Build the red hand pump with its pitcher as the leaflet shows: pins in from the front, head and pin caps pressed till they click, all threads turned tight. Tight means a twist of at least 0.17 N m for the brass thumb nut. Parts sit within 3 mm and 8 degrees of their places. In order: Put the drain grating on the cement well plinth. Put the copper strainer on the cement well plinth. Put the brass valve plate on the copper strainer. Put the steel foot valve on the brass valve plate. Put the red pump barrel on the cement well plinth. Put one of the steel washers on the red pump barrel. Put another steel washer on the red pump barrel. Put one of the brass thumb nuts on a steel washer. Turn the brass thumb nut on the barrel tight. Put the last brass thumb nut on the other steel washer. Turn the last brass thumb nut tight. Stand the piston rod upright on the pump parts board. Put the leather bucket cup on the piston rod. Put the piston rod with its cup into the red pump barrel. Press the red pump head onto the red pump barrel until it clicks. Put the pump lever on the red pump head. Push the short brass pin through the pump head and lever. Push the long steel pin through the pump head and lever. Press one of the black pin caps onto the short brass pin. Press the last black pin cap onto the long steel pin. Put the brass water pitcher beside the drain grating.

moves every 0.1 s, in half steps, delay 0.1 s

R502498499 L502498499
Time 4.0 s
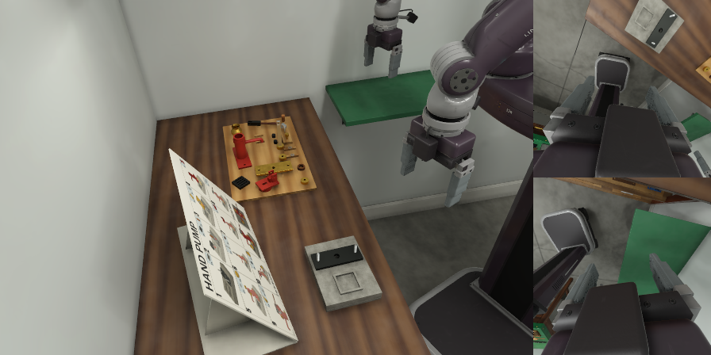C541 R575646534500600500449500586094e595530501 L565631386501600500448500586094e615526382

B501496502
B505485508
B509471516
B513459523
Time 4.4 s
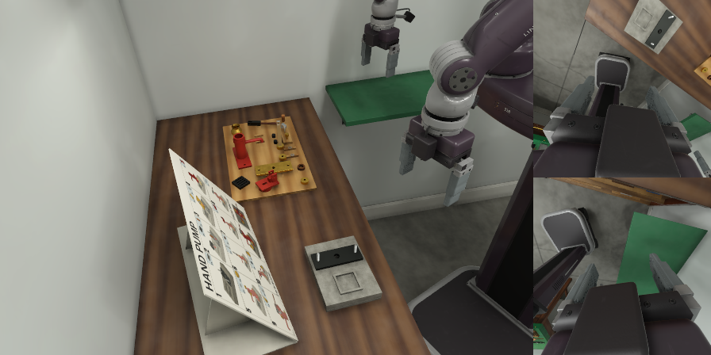C541 R571646535500600500448500585094e592531503 L563630386500600500447500585094e614526383

B516452527
B517449529
B516451528
B514458524
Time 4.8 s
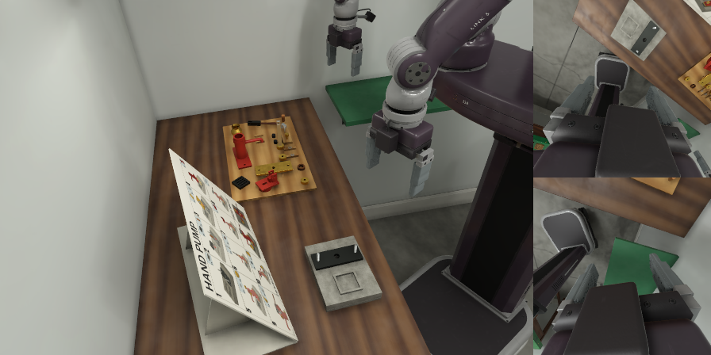C541 R544647543501600500441501581094e571531510 L548631394501600500440501580094e601526393

B510470517
B505484509
hold
hold
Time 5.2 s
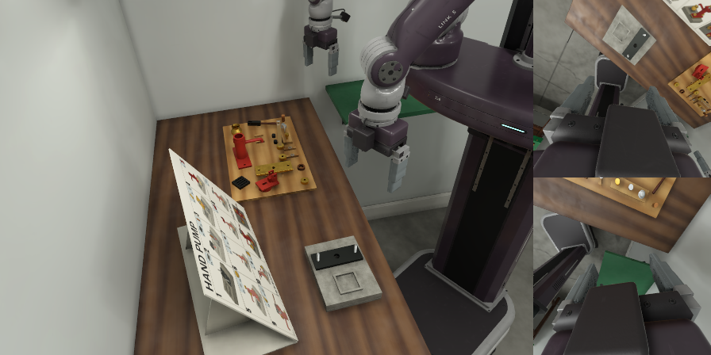C541 R531647545501600500438501578094e556530514 L541631396501600500437501578094e593526399

hold
hold
hold
hold
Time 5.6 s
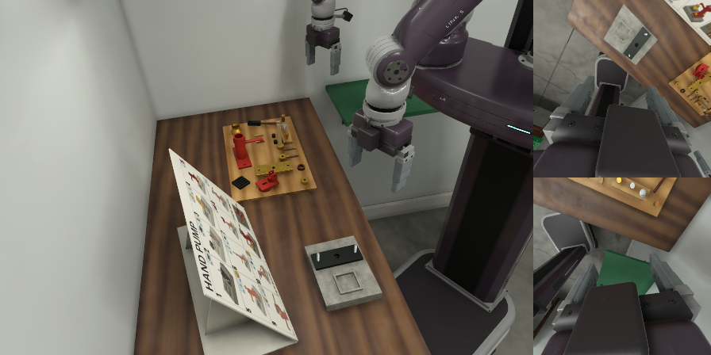C541 R532646544500600500438500578094e556530515 L542631396501600500437501578094e593526399

hold
hold
R503498498
R502506499e498510501 L503506501e498510501
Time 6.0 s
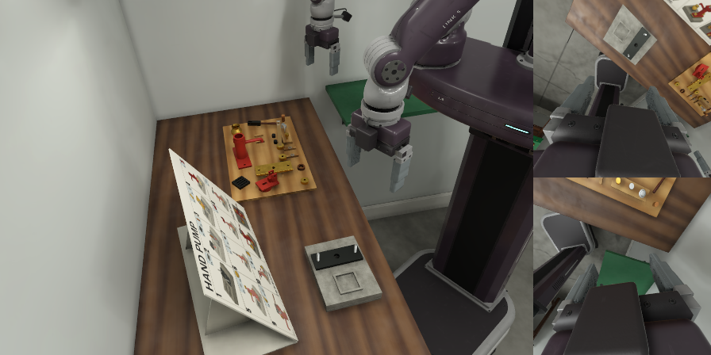C541 R532646544500600500438500578094e556530515 L542631396501600500437501578094e593526399

R500520500e498522501 L501520502e498522501
R502534499e498536501 L500534500e498536501
R502544499e499544503 L502544499e497544499
R502552499e496552505 L503554498e496550500
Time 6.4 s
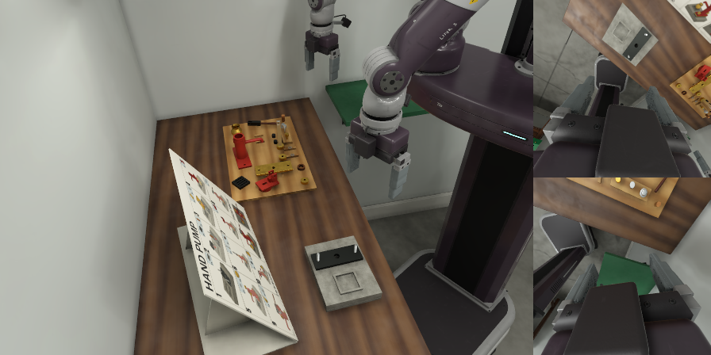C541 R531652544500600500438500578094e556535515 L542636396501600500437501578094e592531399

R503550501e496550505 L503550498e496548500
R503542501e499544503 L502544499e498544501
R502538499e500542500 L502538499e500542500
R503538498e500542500 L502538499e501542502
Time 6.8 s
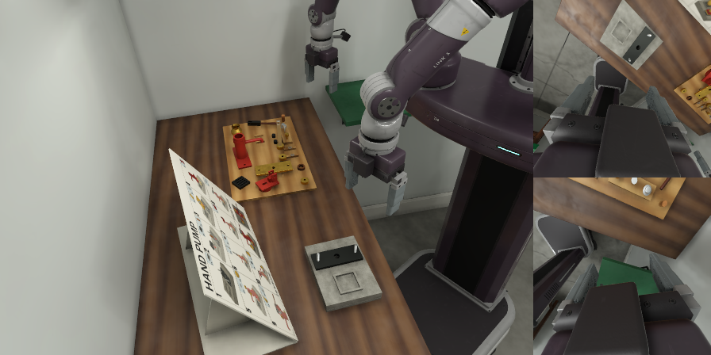C541 R531662545500600500438500578094e555545516 L542646396501600500437501578094e592541399

R503538498e500542500 L502538499e501542502
R502542499e498544501 L502542499e498544501
R502540499e500544500 L502540499e500542500
R502540499e500544500 L502540499e500542500
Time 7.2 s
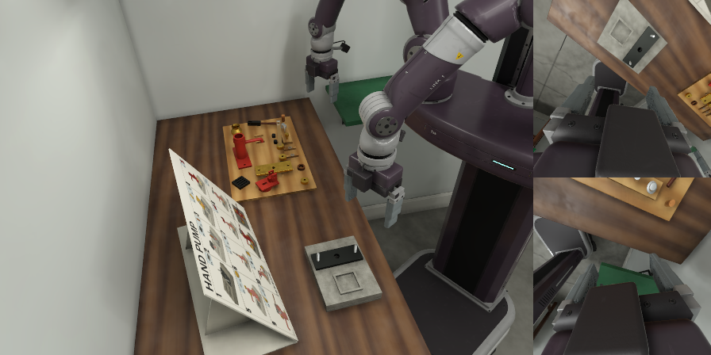C541 R532672544500600500438500578094e555554515 L542656396501600500437501578094e592550399

R502540499e498544501 L502540499e500542500
R502538499e500542500 L503538501e501542502
R502528499e502536496 L503530501e505538501
R503516501e504524495 L502516499e505524501
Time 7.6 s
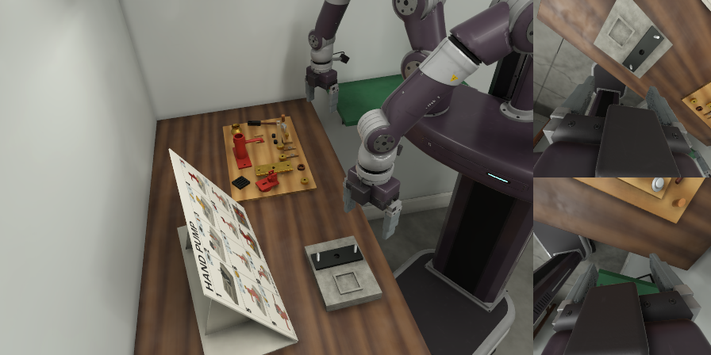C541 R531681544500600500438500578094e555563515 L542665396501600500437501578094e592559399

hold
hold
hold
hold
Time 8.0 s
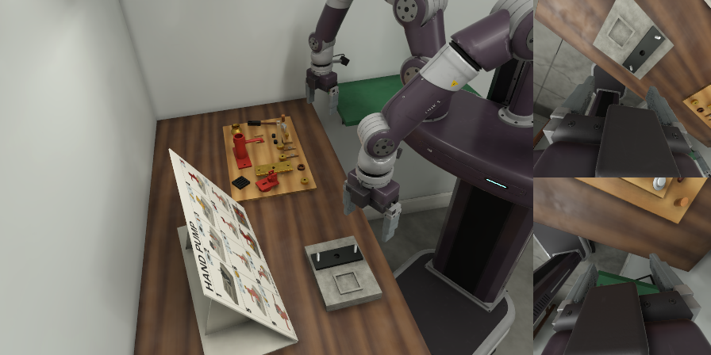C541 R532682545500600500438500578094e556566515 L542666396501600500437500578094e593562399

hold
R476498472500496500500 L506476475499494505500
R449500446500492500500 L507448449497488511500
R428502427502490499500 L508426428496482516500
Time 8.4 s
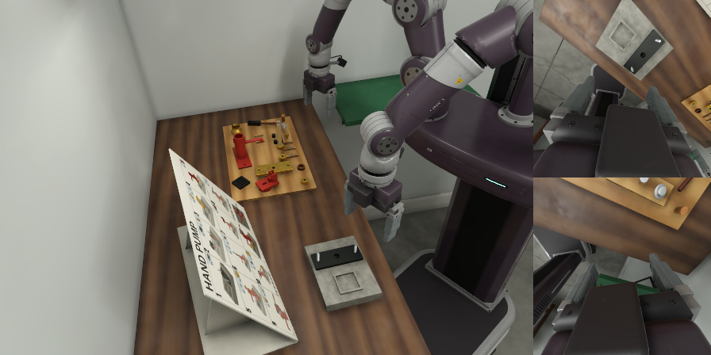C541 R528682541501600500436500577094e555566513 L542662393498600499435499576094e594560398

R417504417502488499460 L509416418495480519500
R413500412502488499460 L512412416493480520500
R414496411500490500470 L512410416491480520500
R415492409 L514410415491478520500
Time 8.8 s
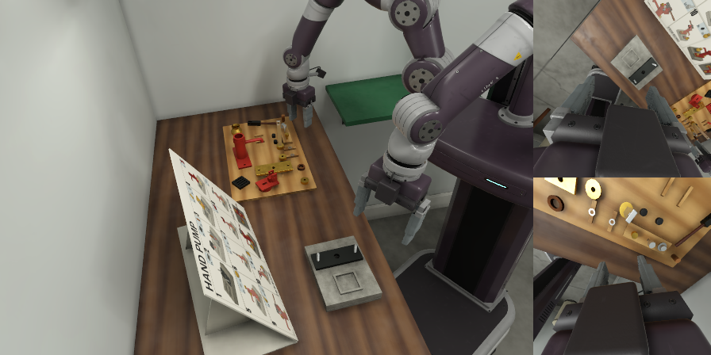C541 R513683526502600502431500572054e545567504 L544648378486599495426493567094e607551393

R416490406 L514410415492478521500
R417492405497502502500 L517410415492478521500
R417496405496506500500 L519410414492478521500
R417504408497508502500 L520408416490478522500
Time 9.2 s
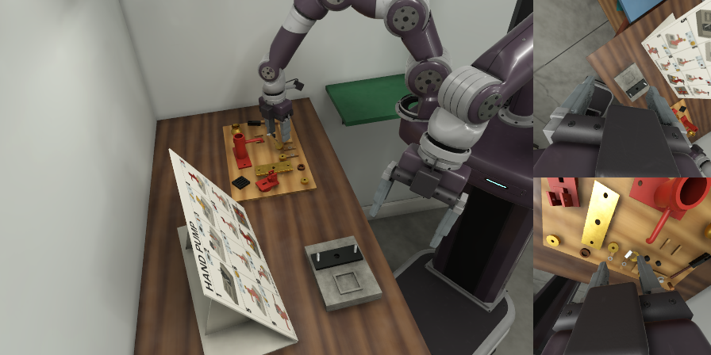C541 R492681504503600501430501571052e535570492 L547627358471595485417483554094e621544391

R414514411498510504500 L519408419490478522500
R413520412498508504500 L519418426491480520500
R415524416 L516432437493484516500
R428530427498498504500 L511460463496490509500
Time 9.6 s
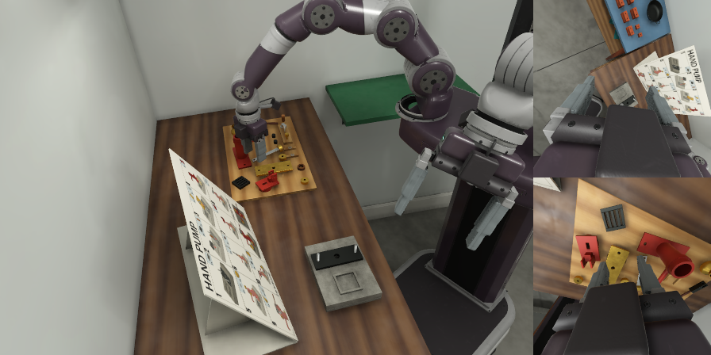C541 R476684487502600501434501575052e525579482 L550610343461589476414474544094e630541392

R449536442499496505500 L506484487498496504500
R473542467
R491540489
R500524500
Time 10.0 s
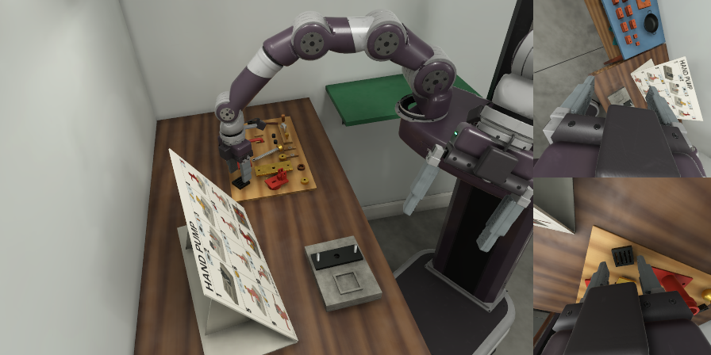C541 R464692475501600501433500574052e518590475 L551606339458587473413471540094e632541392

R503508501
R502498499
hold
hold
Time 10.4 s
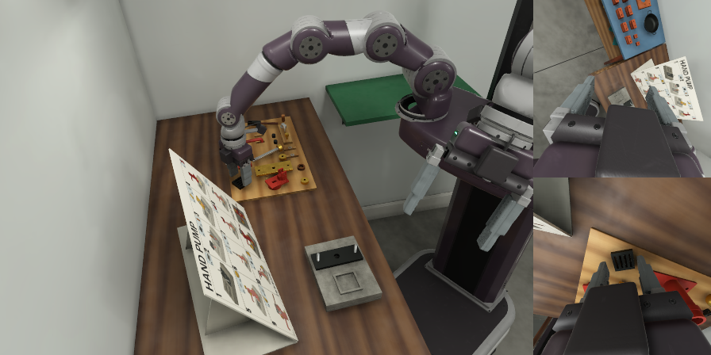C541 R464696475500600500433500574052e517593475 L551606339458587472413471540094e632541392

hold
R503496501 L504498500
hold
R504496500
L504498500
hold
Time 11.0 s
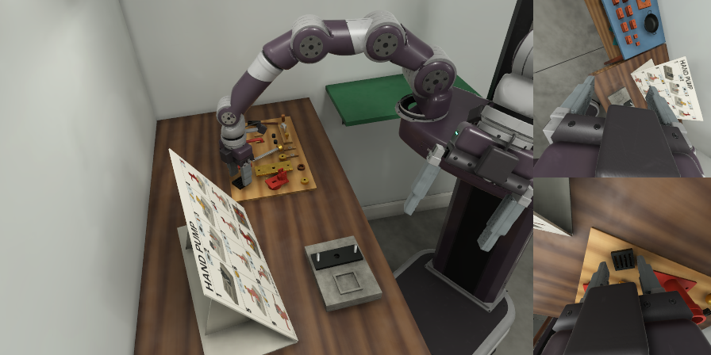C541 R464695475500600500433500574052e517592475 L551606339458587472413471540094e632541392

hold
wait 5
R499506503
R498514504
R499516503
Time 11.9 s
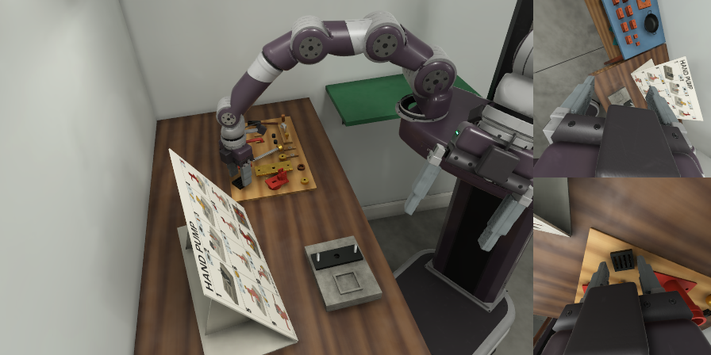C541 R464696476500600500433500574052e517593475 L551605339458587472413471540094e632541392

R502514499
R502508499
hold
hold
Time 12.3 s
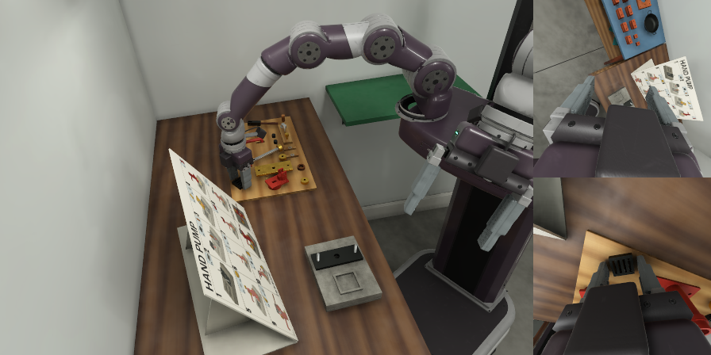C541 R464699476500600500433500574052e516596475 L551605339458587472413471540094e632541392

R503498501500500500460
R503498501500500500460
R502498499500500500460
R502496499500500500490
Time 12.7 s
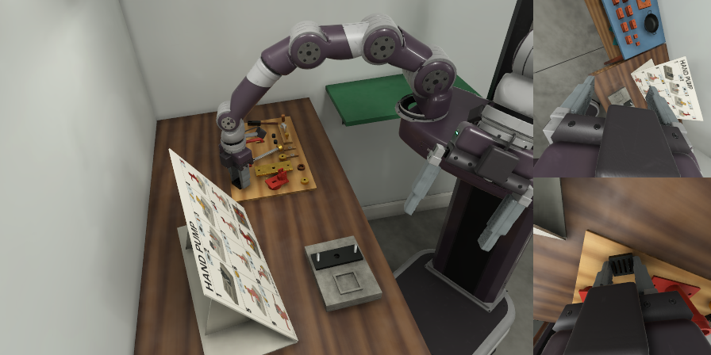C541 R464699476500600500433500574039e516596475 L551605339458587472413471540094e632541392

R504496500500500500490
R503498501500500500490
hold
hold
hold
